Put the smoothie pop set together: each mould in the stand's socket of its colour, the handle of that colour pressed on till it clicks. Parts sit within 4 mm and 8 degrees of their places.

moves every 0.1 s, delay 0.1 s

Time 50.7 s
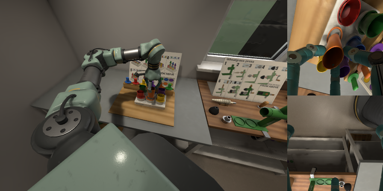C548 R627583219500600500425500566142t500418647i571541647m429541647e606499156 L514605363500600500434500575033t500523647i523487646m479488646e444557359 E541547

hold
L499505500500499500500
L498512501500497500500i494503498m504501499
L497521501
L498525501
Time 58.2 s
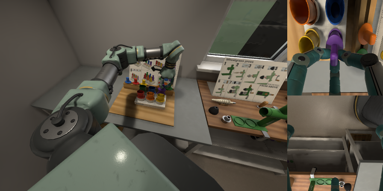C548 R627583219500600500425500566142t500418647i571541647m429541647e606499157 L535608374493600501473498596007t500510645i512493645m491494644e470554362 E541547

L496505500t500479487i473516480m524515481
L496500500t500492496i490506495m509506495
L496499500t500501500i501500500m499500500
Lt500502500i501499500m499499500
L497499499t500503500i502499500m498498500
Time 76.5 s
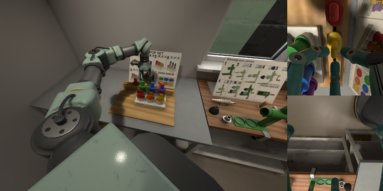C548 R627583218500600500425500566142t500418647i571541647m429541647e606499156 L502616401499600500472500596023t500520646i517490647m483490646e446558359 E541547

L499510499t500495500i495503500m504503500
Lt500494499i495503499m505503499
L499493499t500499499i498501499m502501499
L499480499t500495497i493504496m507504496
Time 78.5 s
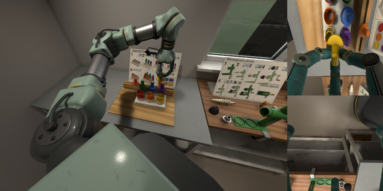C548 R627583219500600500425500566142t500418647i571541647m429541647e606499156 L529582361497600501472498596010t500513646i511493646m489494646e463543361 E541547

L503527493
L499517498
hold
hold
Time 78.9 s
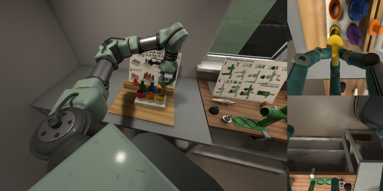C548 R627583218500600500425500566142t500418647i571541647m429541647e606499156 L531590358498600501472498596010t500513646i512494646m489494646e464548361 E541547

L499499499
hold
L499500499t500485492i481513487m518509489
L499508499500501501500t500476485i471518476m529515478
L500518499501501503500t500471480i466521468m533518471
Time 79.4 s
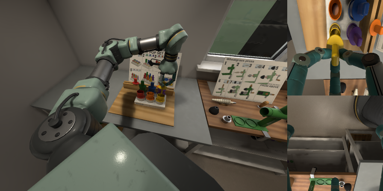C548 R627583219500600500425500566142t500418647i571541647m429541647e606499156 L531591358498600501472499596010t500513646i511494646m489494646e464548361 E541547

L500528498
L500532499i466521468
L499531499
L499526500m531519472
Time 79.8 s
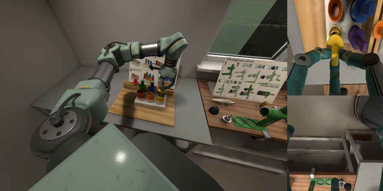C548 R627583219500600500425500566142t500418647i571541647m429541647e606499156 L531600358495600502473497596008t500512645i511494646m491494645e465554361 E541547

L498519499
L498514500
L499511499
L499511500
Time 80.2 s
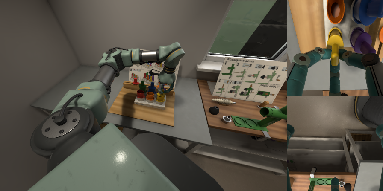C548 R627583218500600500425500566142t500418647i571541647m429541647e606499156 L531606358495600502473497596008t500512645i511494646m491494645e465557361 E541547

L499511499
L499513499
L498513500
L498512500499500501500i466520470m532519471
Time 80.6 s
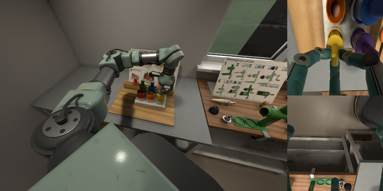C548 R627583219500600500425500566142t500418647i571541647m429541647e606499157 L532608359496600502472496596008t500512645i511494645m491494644e465559362 E541547

hold
hold
L497505500t500485492i480511488m518511488
L496500500t500501500i499500500m501500500
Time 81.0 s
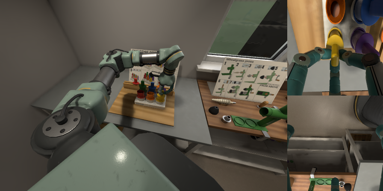C548 R627583219500600500425500566142t500418647i571541647m429541647e606499157 L532608359495600502472497596008t500512645i511494645m491494644e465559362 E541547

L496499500t500501500i501500500m499499500
L497499500t500502500i502499500m498499500
Lt500503500i502499500m497498500
L498498499t500505500i505498500m494497501
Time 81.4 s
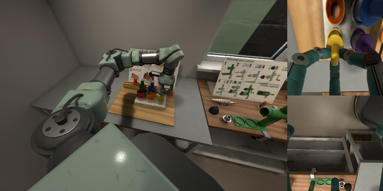C548 R627583219500600500425500566142t500418647i571541647m429541647e606499156 L531608358495600501473497596013t500515646i514492646m489493645e464558361 E541547

Lt500507500i505497500m493497501
L499495499t500504501
L499485500t500502501m496498501
L499473501i501499501m498499501
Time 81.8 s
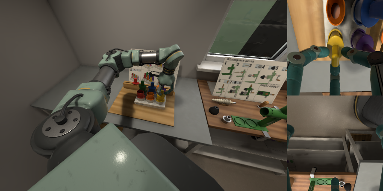C548 R627583218500600500425500566142t500418647i571541647m429541647e606499156 L531607358495600501473497596026t500521646i518489646m483490646e464557361 E541547

L500464506
L501463512500500499500
L503472527
L504485541499500498500i499501500
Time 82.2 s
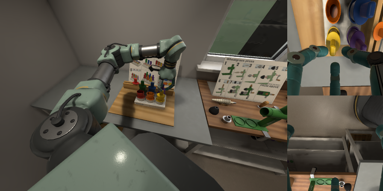C548 R627583219500600500425500566142t500418647i571541647m429541647e606499156 L531597361495600501473497596028t500522646i519489647m481489646e465550361 E541547

L505500554499499498500t500495498i494504497m505503498
L506512559t500498500i498501500m501501500
L506523559500500498500t500495498i493504497m507504497
L505530554500500498500t500502501i501499501m499499501
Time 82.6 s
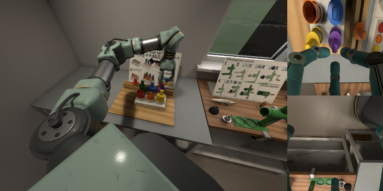C548 R627583219500600500425500566142t500418647i571541647m429541647e606499156 L534597378497600500472499596021t500519646i516491646m484491646e469549361 E541547

L503533540501500497500t500502501i502499501
L502532525
L500523511
hold
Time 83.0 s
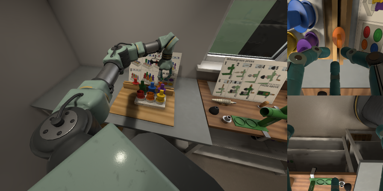C548 R627583218500600500425500566142t500418647i571541647m429541647e605499155 L535608391499600500472500596023t500520646i517490646m483490646e472555360 E541547

hold
hold
hold
L499508501
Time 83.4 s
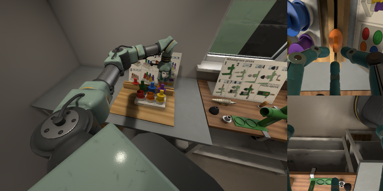C548 R627583218500600500425500566142t500418647i571541647m429541647e606499156 L535610392500600500472500596024t500520647i517490646m483490646e472555360 E541547

L498516503
L498523503
L498522501t500496500i497502500m503502500
L499518500t500495500i496502500m504502500
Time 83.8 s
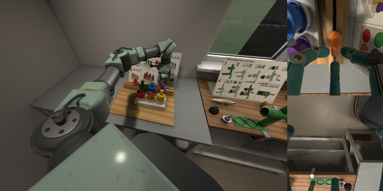C548 R627583218500600500425500566142t500418647i571541647m429541647e606499156 L535615393500600500472500596024t500520647i517490647m483490646e472559360 E541547

L499512499t500495500i496502500m504503500
L499506499t500495500i496503500m504503500
L499500499t500495500i496503500m504503500
L499487499t500499499i499501499m501500499
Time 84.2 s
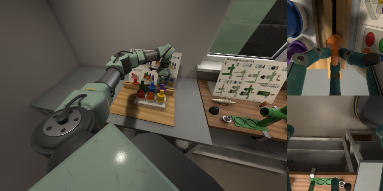C548 R627583218500600500425500566142t500418647i571541647m429541647e606499156 L535619393500600500472500596014t500514647i513492647m487493647e472561360 E541547

L499472499t500495497i493504496m507504496
L499453500t500490494i487508491m513507492
L498440499t500487493i483510489m516509490
L496431496i484509490m514508491e503461500
